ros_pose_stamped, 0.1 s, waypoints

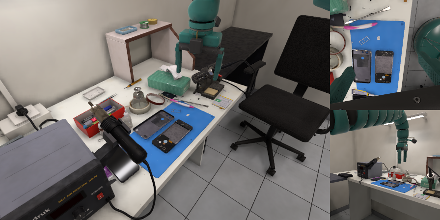R 582 313 198, 0 0 -100, -51 -86 0, 110. Camera 75 454 472, 77 -6 -64, -9 -100 -2
pose: {position: {x: 0.5822, y: 0.3127, z: 0.1981}, orientation: {x: 0.965, y: -0.263, z: 0.000, w: 0.000}}
gripper: {position: 0.1100}

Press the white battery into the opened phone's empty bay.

pose: {position: {x: 0.5822, y: 0.3121, z: 0.1823}, orientation: {x: 0.965, y: -0.261, z: 0.001, w: -0.001}}
